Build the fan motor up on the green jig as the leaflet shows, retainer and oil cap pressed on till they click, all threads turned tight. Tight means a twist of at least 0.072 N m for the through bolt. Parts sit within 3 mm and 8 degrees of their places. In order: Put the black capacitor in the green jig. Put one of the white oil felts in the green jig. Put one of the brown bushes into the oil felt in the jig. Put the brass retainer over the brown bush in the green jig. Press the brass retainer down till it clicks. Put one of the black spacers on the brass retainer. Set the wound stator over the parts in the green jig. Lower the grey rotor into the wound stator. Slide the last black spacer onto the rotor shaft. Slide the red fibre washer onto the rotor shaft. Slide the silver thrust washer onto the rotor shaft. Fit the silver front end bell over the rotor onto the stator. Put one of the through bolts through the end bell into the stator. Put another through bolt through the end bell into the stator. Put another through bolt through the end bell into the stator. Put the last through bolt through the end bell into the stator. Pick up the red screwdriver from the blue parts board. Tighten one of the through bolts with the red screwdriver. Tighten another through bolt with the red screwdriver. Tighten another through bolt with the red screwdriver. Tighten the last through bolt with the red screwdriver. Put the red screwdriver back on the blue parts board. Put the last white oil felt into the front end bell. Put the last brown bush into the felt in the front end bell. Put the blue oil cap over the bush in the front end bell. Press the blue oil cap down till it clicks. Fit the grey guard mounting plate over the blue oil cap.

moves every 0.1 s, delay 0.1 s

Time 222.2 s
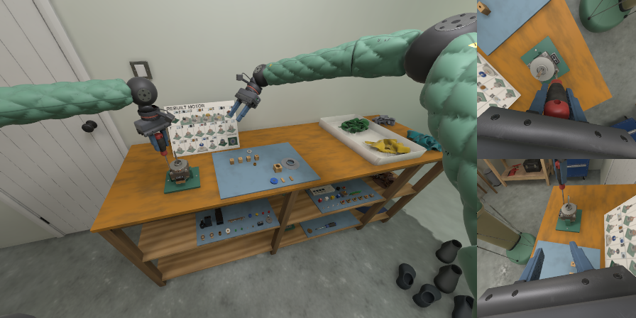C539 R494582419442570458442500581050e606512346 L422599386500600500437500422033e325538304

L501501499501558500500
L501501499500558500500e502503505
L501501499500557500500
L501501498501557500500e502503504
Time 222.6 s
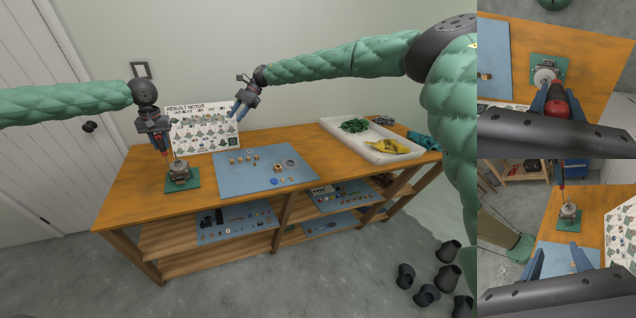C539 R494582419442570458442500581050e606513346 L422600386500600500400500493033e325540305

L501500498501544500500
L501500499500522499500
L501500499
hold
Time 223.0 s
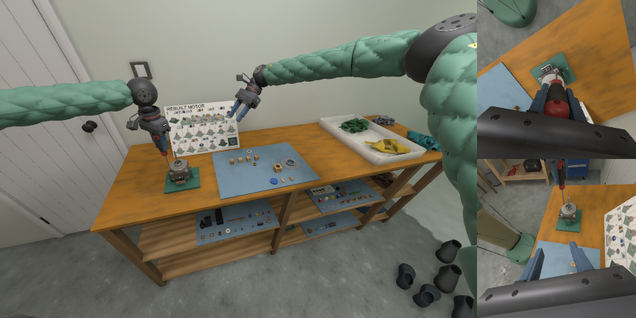C539 R494582419442570458442500581050e606513346 L422600386500600500413500549033e325540304

hold
L501498498
L501494499
L501493499500486500500
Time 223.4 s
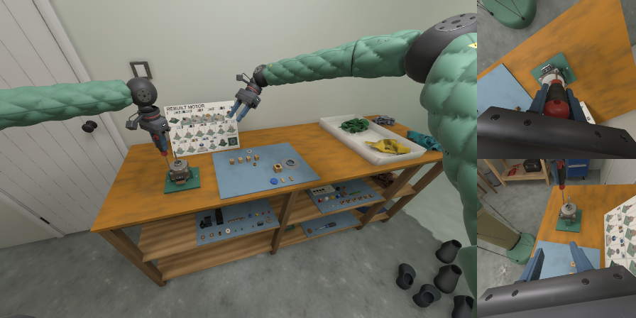C539 R494582419442570458442500581050e606513346 L422600385500600500413500550033e325540304

L501494499500464500500e505495506
L501497498500449500500
L501497499501443500500
L501498499500444500500e504498506
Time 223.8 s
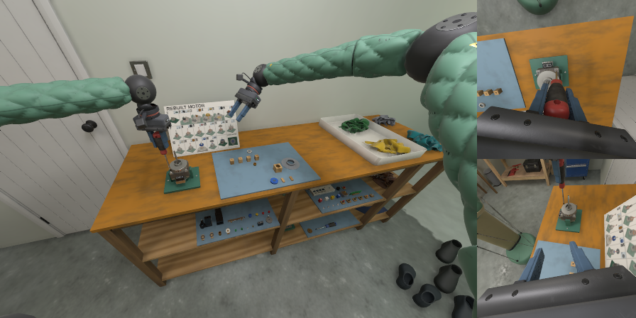C539 R494582418442570458442500581050e606512346 L422598385500600500400500500033e325539304

L501498499500443500500
L501498499500442500500e505497507
L501498499500443500500
L501498499500444500500e504496506
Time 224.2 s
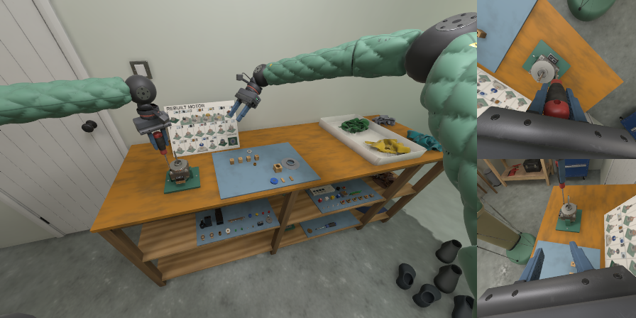C539 R494582418442570458442500581050e606512346 L422598386500600500432500427033e325538304

L501498498500443500500
L501498498500443500500e505495506
L500499499500442500500
L501498499500443500500
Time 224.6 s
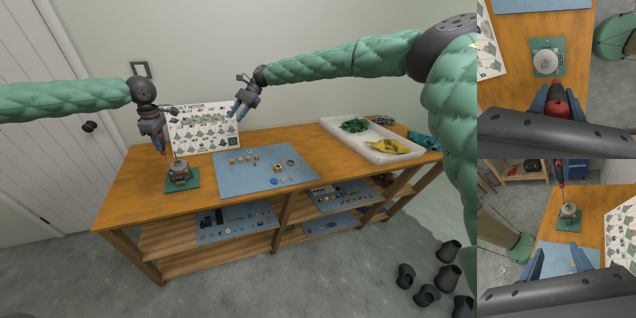C539 R494582418442570458442500581050e606512346 L422598385500600500507500400033e325537303

L501498498500443500500e504497506
L501498498500443500500
L501497499500444500500e503497505
L501498499500443500500e503498505
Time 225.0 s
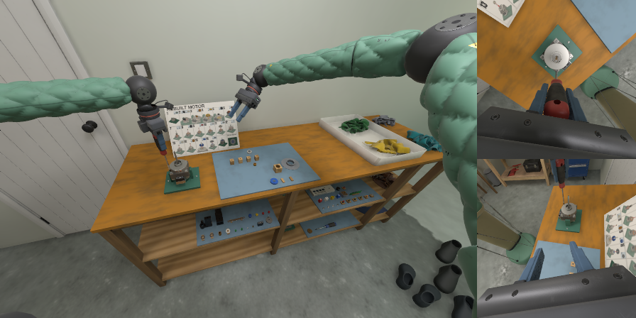C539 R494582418442570458442500581050e606512346 L422598385500600500577500437033e325536303

L501498499501444500500e504496505
L501498498501443500500
L501498498500444500500e504495505
L501498498500443499500
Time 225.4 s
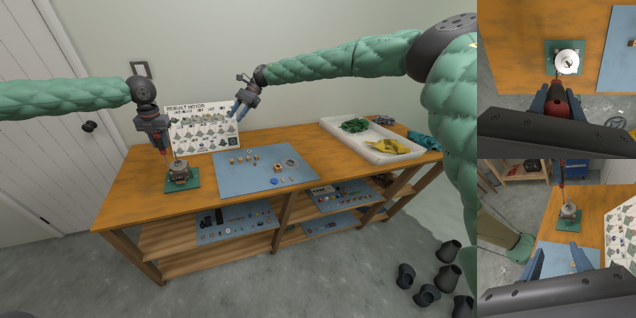C539 R494582418442570458442500581050e606512346 L422598385500600501599500512033e326534303

L501497499500443500500
L501498498500442500500e504497506
L501500498500455500500
L501504499501478500500
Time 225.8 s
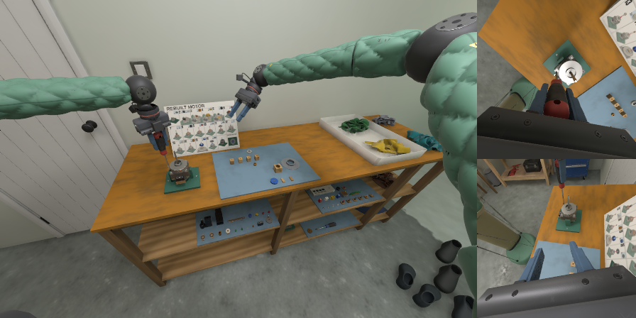C539 R494582418442570458442500581050e606513346 L422598385500600500559500581033e326533303

L501505499500506500500
L501502499500533500500e504502507
L501500499500550500500
L501501499500557500500e503502506
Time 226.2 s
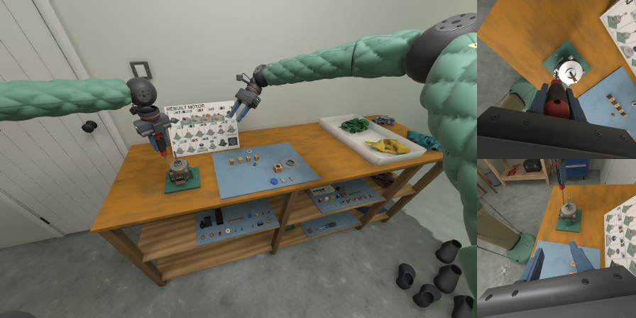C539 R494582418442570458442500581050e606512346 L422600386500600500573500568033e326533303

L501501499500559501500
L501501499500559501500
L501501499500559501500e503505507
L500501499500558501500
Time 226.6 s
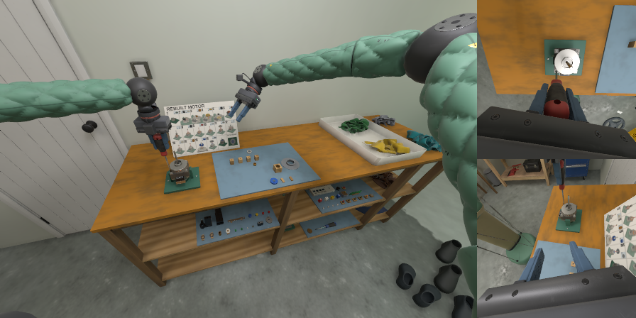C539 R494582419442570458442500581050e606513346 L422600386500600500600500494033e325535304

L500501499500558501500e503502506
L500501499500558501500
L501500499500558501500
L500501499500558501500e503503507
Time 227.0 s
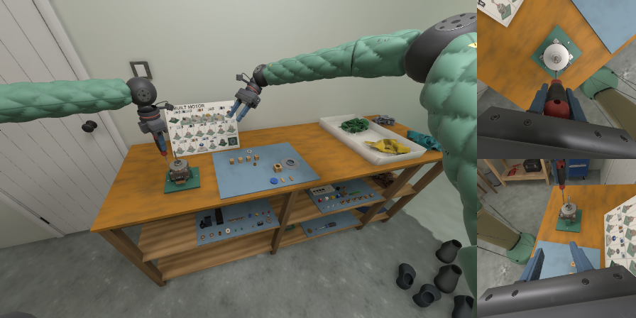C539 R494582419442570458442500581050e606512346 L422599386500600500564500423033e325536304

L500501499501558501500
L500501499501558501500e503502506
L501500499501558501500
L501501499501558501500e504503507
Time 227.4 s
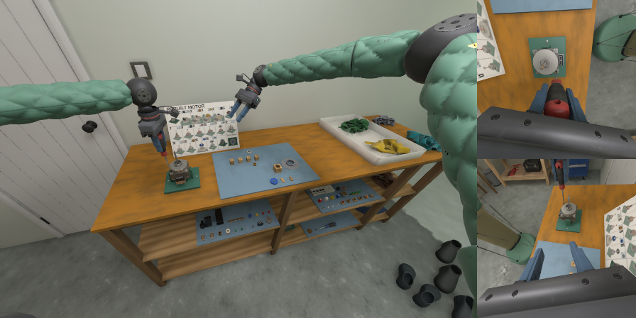C539 R494582419442570458442500581050e606513346 L422600386501600500487500401033e325537304

L501501499501558501500
L501501499501558500500e502504505
L500500499501559500500
L500500499501559500500e502502504
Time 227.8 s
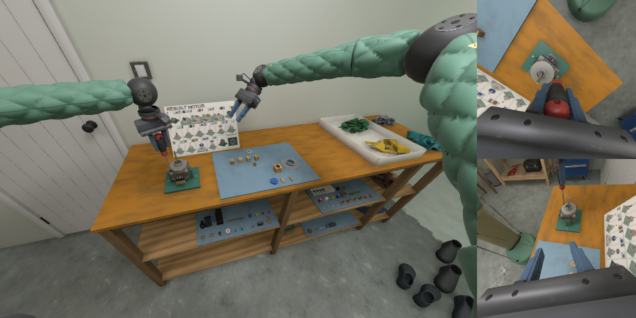C539 R494582419442570458442500581050e606513346 L422600386500600500419500441033e325538304

L501501499501558500500
L501501499501557500500
L501501499501557500500e502505505
L501501499501548500500
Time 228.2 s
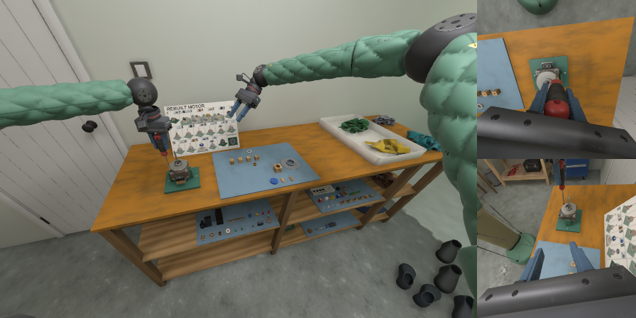C539 R494582419442570458442500581050e606513346 L422600386500600500402500518033e325539304

L501501499501528500500
hold
hold
hold
